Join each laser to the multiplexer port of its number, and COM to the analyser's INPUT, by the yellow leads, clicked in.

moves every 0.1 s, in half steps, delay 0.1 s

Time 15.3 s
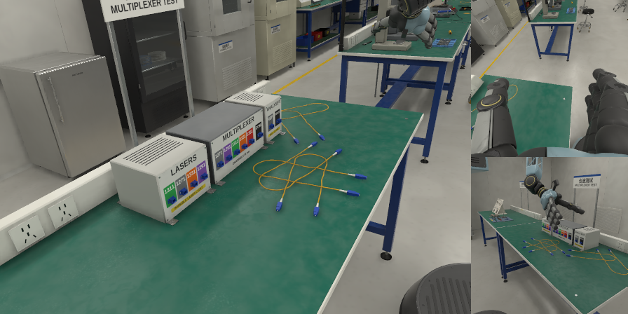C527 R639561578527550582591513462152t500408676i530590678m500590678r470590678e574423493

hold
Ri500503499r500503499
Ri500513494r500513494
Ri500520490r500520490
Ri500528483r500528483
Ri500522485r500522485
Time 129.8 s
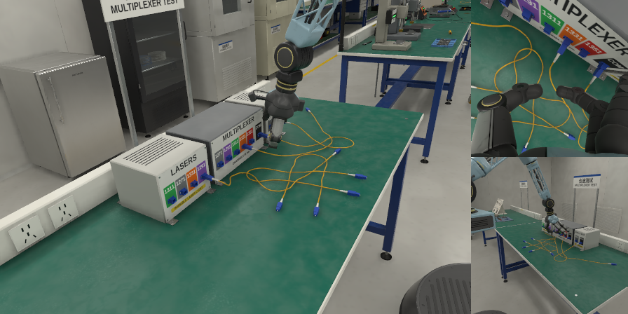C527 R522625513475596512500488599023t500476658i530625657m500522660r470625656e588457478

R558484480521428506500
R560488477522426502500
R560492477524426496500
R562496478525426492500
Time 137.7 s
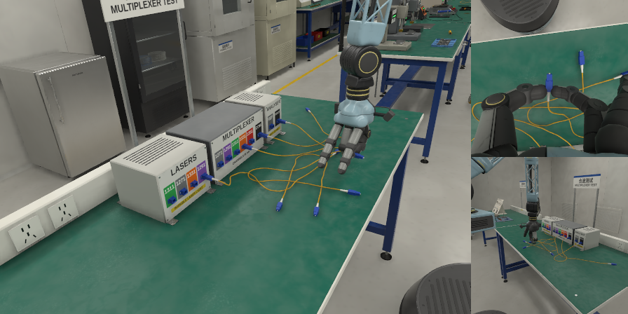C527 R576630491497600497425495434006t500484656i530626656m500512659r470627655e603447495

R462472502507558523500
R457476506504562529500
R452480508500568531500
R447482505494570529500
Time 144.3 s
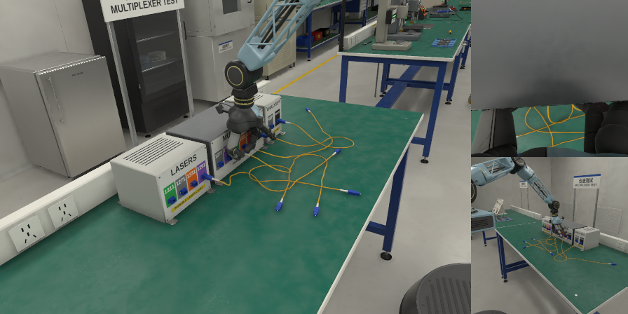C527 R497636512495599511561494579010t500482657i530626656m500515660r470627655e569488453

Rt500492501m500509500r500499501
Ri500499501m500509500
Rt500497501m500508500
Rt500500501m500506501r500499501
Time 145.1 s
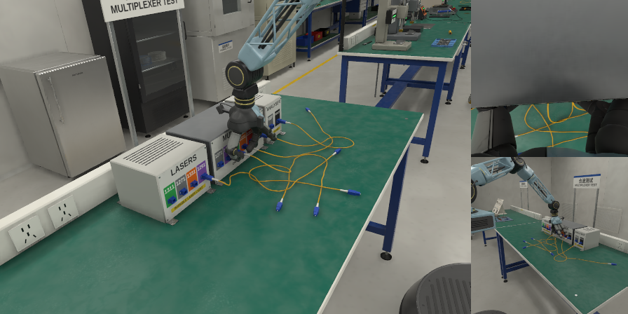C527 R498635511495599511561494579026t500476658i530625657m500525660r470625657e569487453

R557462484498520509500m500497500
R568458493495532516500
R567464503493538528500m500497499
R564472513492538532500e556406574
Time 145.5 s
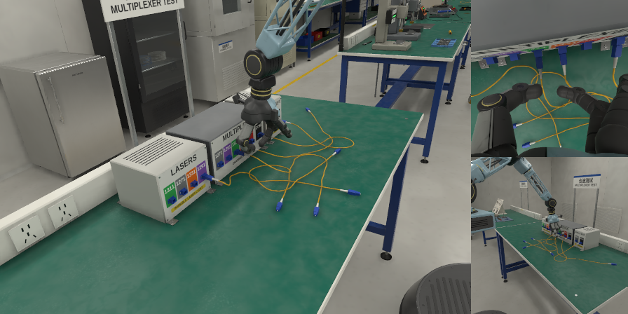C527 R510628509485598511575504566024t500476658i530625657m500523660r470625657e577470455

R550480512494530526500e544432567
R531488507496518515500e527462546
R517496504497510507500e514480530
R516498505496510505500e514486530
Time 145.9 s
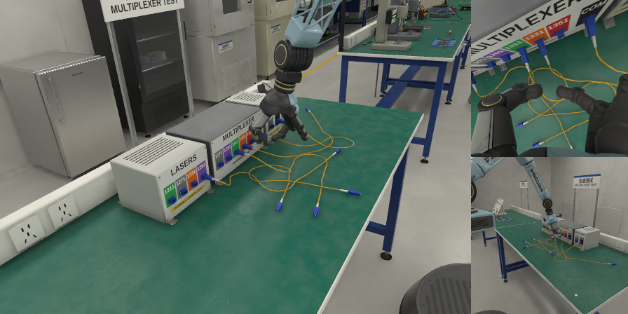C527 R517625511474596511583517553023t500476658i530625657m500522660r470625657e584460466

R518496507498510506500e516484534
R516496505498510506500e518484541
R515498504497510507500e520482552
R515496507497510507500e525482561
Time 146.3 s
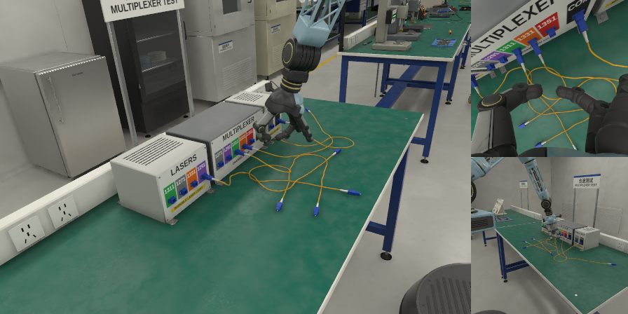C527 R520624512470595511586521547023t500476658i530625657m500522660r470625657e588457474

R519498505498510506500e529484575
R519498505498510506500e535488590
R518496507497510507500e541490598
R527494511493516505500e547492600
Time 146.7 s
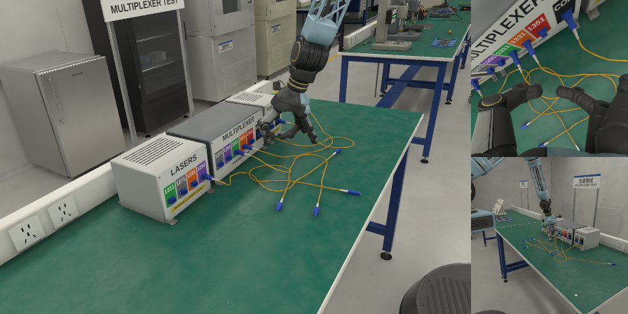C527 R524624513467594512588526540023t500476658i530625657m500522660r470625657e594454490

R540494514492524504500e551492599
R553496515489530504500e555494597
R557496518489532504500e556496590
R563498521487538503500e557498582
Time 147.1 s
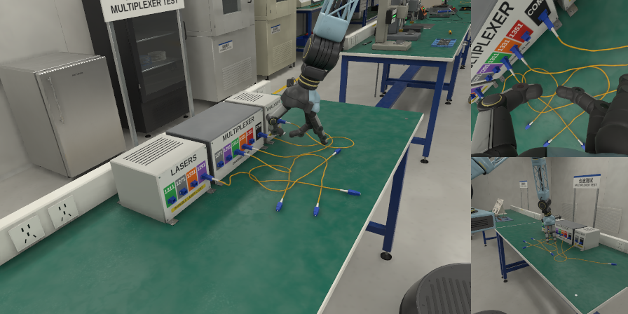C527 R533623516467593513593530521023t500476658i530625657m500522660r470625657e605453509

R575500522485546503500e561498580
R588506528483552502500e565502581
R595510529482556503500e568506581
R588514525483552499500e551504554
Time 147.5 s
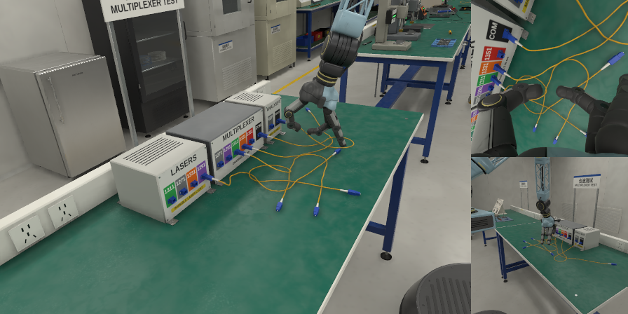C527 R550623521470594514593533484023t500476658i530625657m500522660r470625657e618453525

R567514519486542491500e515494510
R550514515489534486500e487488471
R541514513490530484500e481490469
R538516513490528484500e491502492
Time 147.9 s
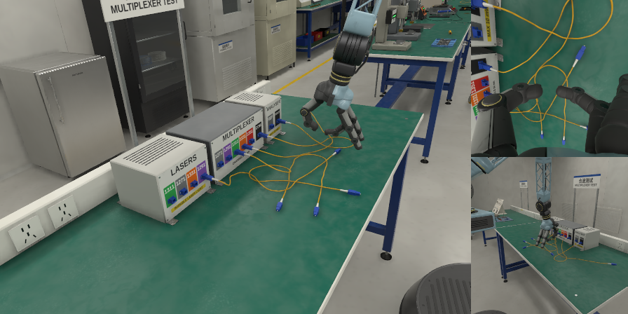C527 R562626524480597513587524457023t500476658i530625657m500522660r470625657e620452525

R532518511491524482500e502518523
R526522509491520480500e510532544
R525522507491520480500e514536550
R526520509492520481500e512536549
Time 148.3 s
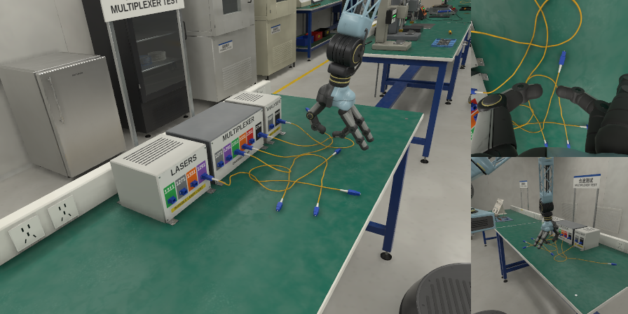C527 R568630526494599508581510442023t500476658i530625657m500522660r470625657e621456532

R528536507492524481500e502548545
R528556507492528481500
R523564506494522485500
R512552504
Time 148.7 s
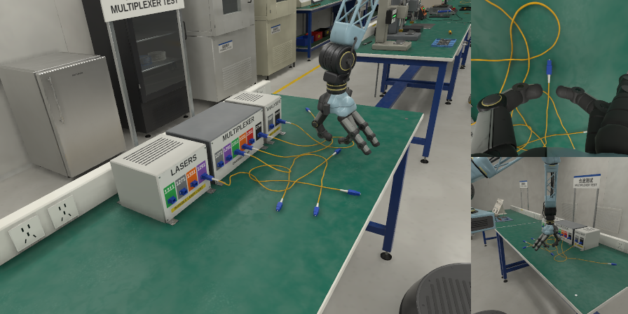C527 R574640528508600503571497429023t500476658i530625657m500522660r470625657e620467540

R506530499500502497500
R501512498
hold
hold
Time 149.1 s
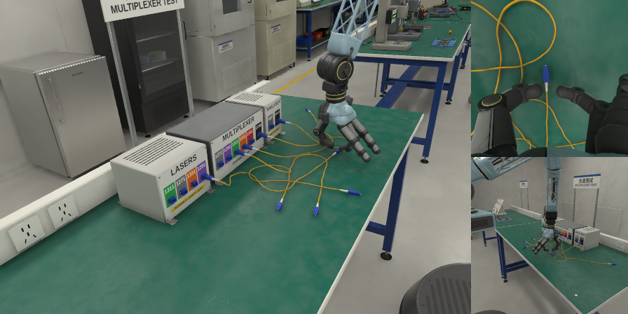C527 R575644528509600503570496429023t500476658i530625657m500522660r470625657e618471541

hold
R502510510502496501500
R505522517502494501500
R504526514
R503522505500498500500
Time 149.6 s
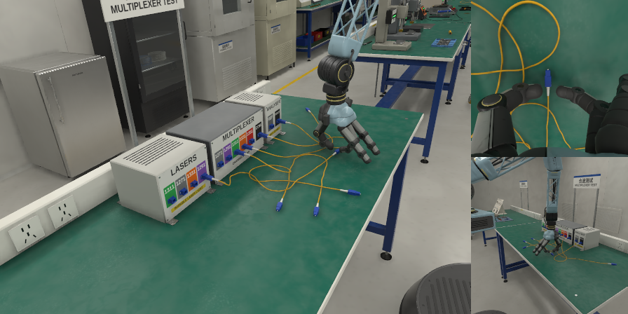C527 R576647530508600504572496431023t500476658i530625657m500522660r470625657e617473541

R500518500
R500514500
hold
hold
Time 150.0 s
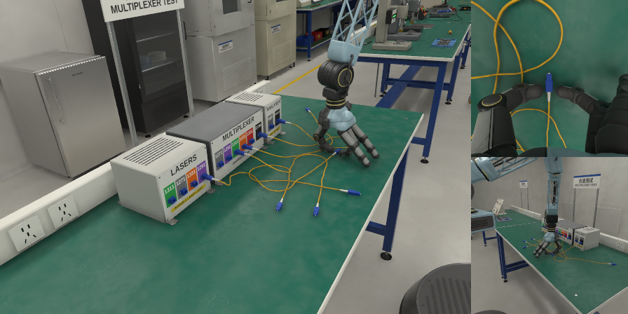C527 R575650530508600504572497431022t500476657i530625657m500522660r470625657e615475542

Rm500499500
Rt500503500m500495500
hold
Rt500504500m500495500
Rt500503501m500495501
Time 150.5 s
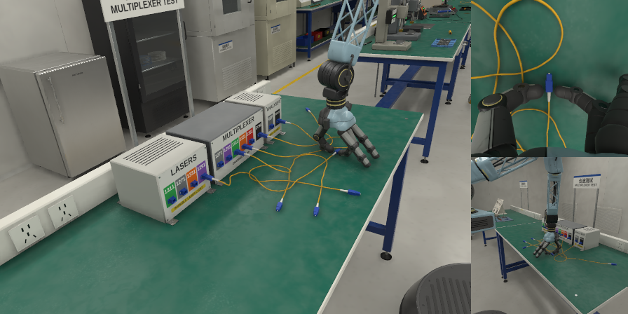C527 R576650530508600504572497431016t500478657i530625657m500518660r470625657e615475541

Rt500503501
Rt500503501m500495501
Rt500499501m500499500
Rt500507496i500497503m500486492r500498502
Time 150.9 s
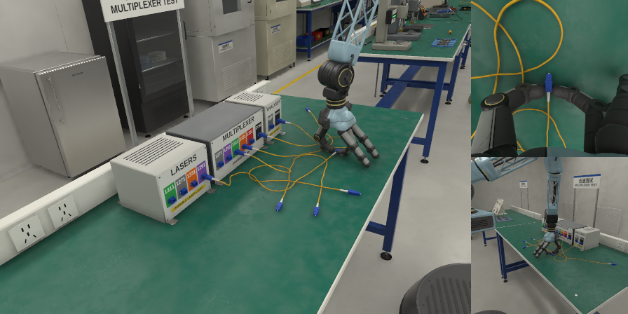C527 R576650530508600504572497431009t500481658i530625657m500514660r470625657e615475541

Rt500515490i500493506m500475482r500494505
Rt500521486i500493506m500467474r500492507
R501500498i500492506r500492506
R500494500t500521487i500492506m500467475r500492506
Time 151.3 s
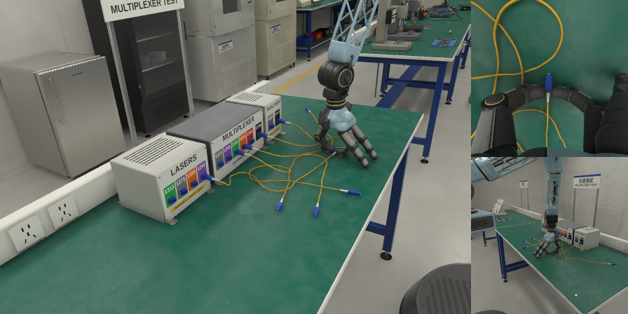C527 R576650530508600504572497431006t500482656i530618662m500512659r470620661e615475542

R500486500i500492506r500492506
R499480502i500492505r500492506
R500474500i500492505m500467474r500492505
R500472500i500492505r500492505
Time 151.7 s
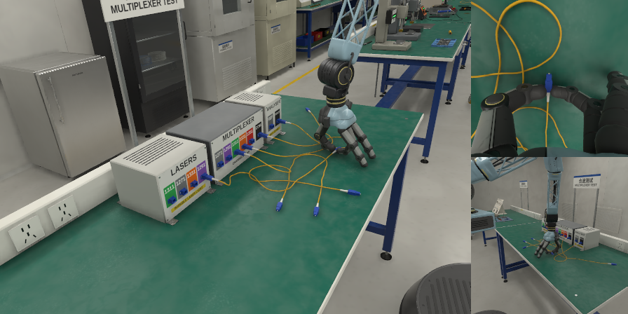C527 R576647530508600504572496431006t500483656i530608669m500512659r470612667e617472541

R501474498i500492505r500492505
R501480498i500493504r500492505
R500488500
hold
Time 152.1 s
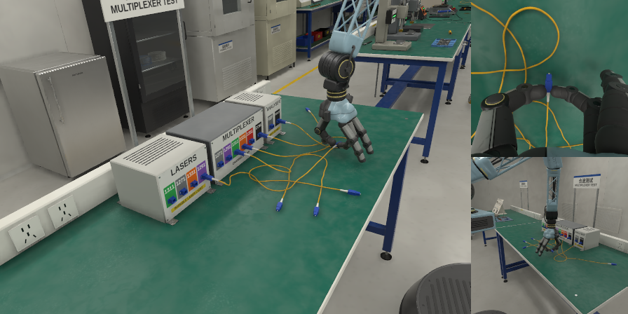C527 R576642530508600504572497431006t500483656i530600675m500512659r470602673e620469541

hold
hold
Ri500508495r500508495
Ri500519487r500518488
Ri500521486r500520486
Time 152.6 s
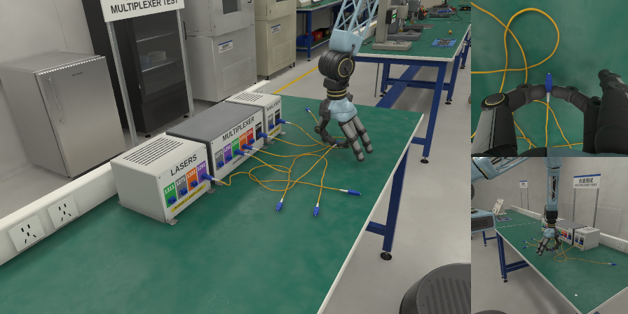C527 R576642530508600504572497431006t500483656i530602673m500512659r470604672e620469541

Ri500519486r500518486
Ri500512490r500512490
hold
hold
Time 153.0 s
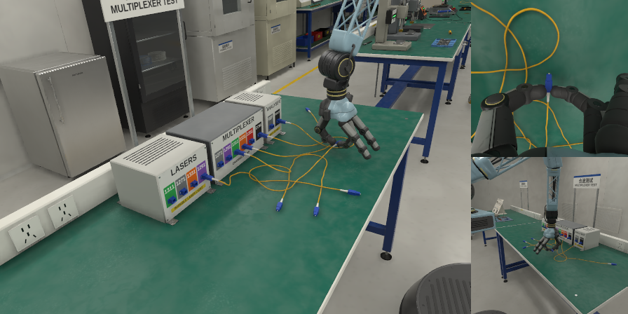C527 R576642530508600504572496431006t500483656i530624657m500512659r470625657e620469541

hold
hold
R498484499
R495464496502498501500
R483442489503486505500
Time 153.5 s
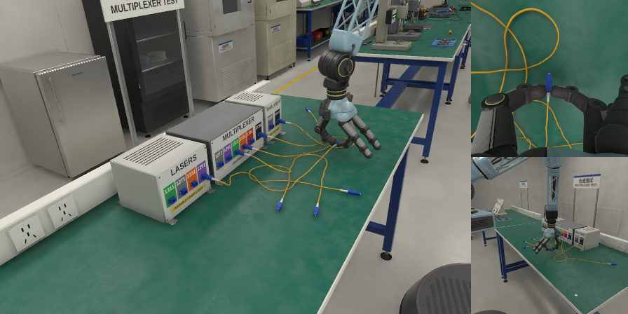C527 R575640530508600504572497431006t500483656i530626655m500512659r470626656e621467540

R473436483504472511500
R466446478506468515500
R464464478509468520500
R463474475509470523500
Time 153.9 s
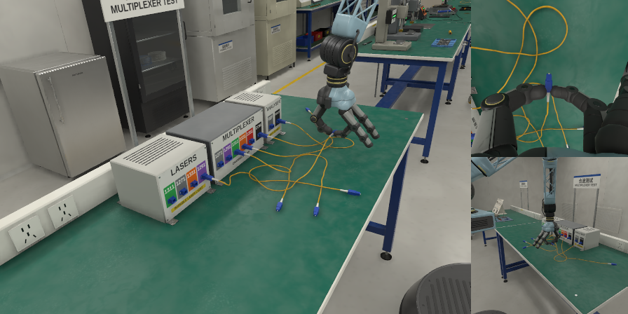C527 R570629527499600508583505445006t500483656i530626655m500512659r470626655e623456532

R462478474509470523500
R466482475509472520500e486476460
R465488474509472518500e503498503
R463490475510472516500e521516538
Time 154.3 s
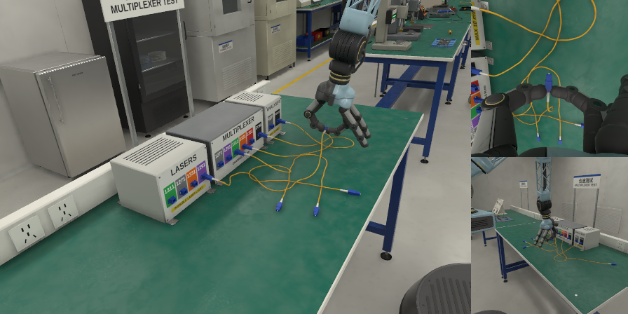C527 R562625522482597513591522464006t500483656i530626655m500512659r470626655e620451525

R455488473511466514500e517522542
R435488460512454510500e489516507
R414490448513444506500e457506467
R406496441516440500500
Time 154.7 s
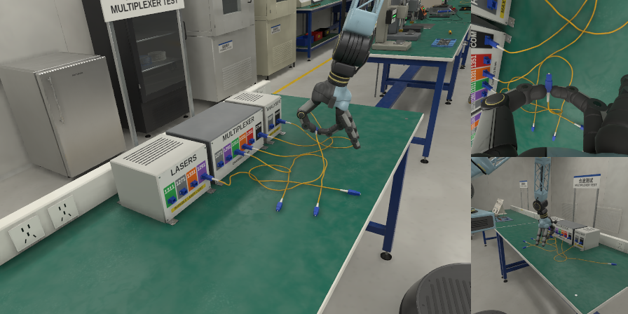C527 R551623515470594514595531492006t500483656i530626655m500512659r470626655e618454526

R406498441517440498500e435504434
R409500441517438498500e438510437
R418504449515444497500e444510436
R441506462511460493500e452506438
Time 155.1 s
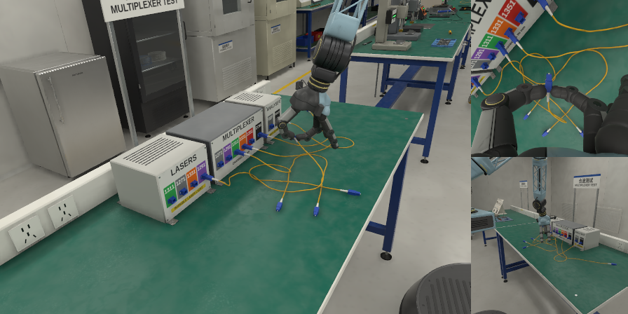C527 R532623504466594511589528536006t500483656i530626655m500512659r470626655e604455512

R459506474508474491500e466508457
R468502482508478491500e479514485
R467504483506478489500e486524511
R468506482506480489500e492534532
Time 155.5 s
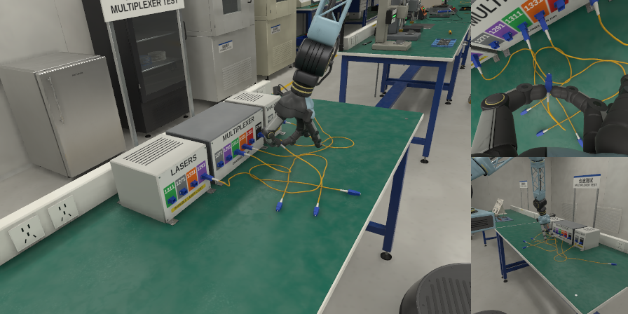C527 R523624498470595510581520555006t500483656i530626655m500512659r470626655e599458507

R465510482505478484500e491552555
R463512485506476479500e488572565
R459514484506474474500e477580554
R457518483506474474500
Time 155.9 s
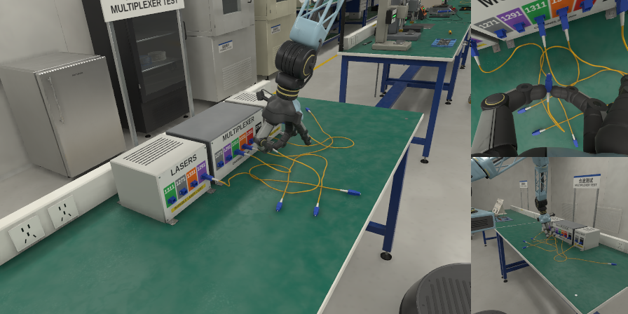C527 R516626495481598510573507567006t500483656i530626655m500512659r470626655e596471518

R445524491505472475500
R434532505505472478500
R439532515503480484500
R456524516
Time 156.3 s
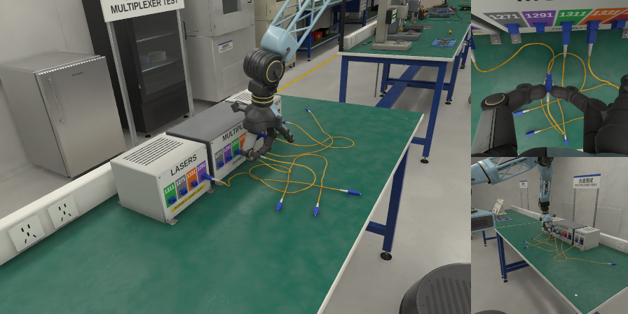C527 R505632494497599511559493580006t500483656i530626655m500512659r470626655e588489520

R477512512
hold
hold
hold
